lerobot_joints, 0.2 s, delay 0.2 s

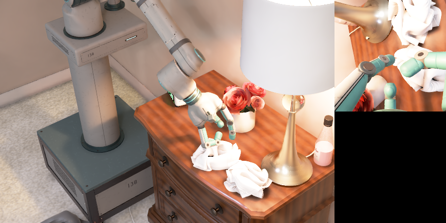R joints -1 51 4 65 44 38 108, 819 90 828, 45 44 -78, -57 -53 -63, 19, tips 0 0 179, 25 14 132, -25 14 132. Camera 1852 -797 2033, -66 42 -63, 57 82 -6
{"j1.pos": -1.3, "j2.pos": 51.3, "j3.pos": 3.9, "j4.pos": 65.1, "j5.pos": 44.0, "j6.pos": 38.0, "j7.pos": 107.6, "grip.pos": 10, "thumb_x.pos": 0.0, "thumb_y.pos": 0.4, "thumb_z.pos": 179.0, "index_x.pos": 25.1, "index_y.pos": 14.3, "index_z.pos": 132.1, "middle_x.pos": -24.7, "middle_y.pos": 14.4, "middle_z.pos": 132.1}

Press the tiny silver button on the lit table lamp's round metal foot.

{"j1.pos": -6.5, "j2.pos": 66.6, "j3.pos": -0.8, "j4.pos": 47.1, "j5.pos": 35.6, "j6.pos": 40.3, "j7.pos": 120.9, "grip.pos": 10, "thumb_x.pos": 0.0, "thumb_y.pos": 0.1, "thumb_z.pos": 178.7, "index_x.pos": 24.6, "index_y.pos": 14.7, "index_z.pos": 132.3, "middle_x.pos": -24.2, "middle_y.pos": 13.6, "middle_z.pos": 132.3}
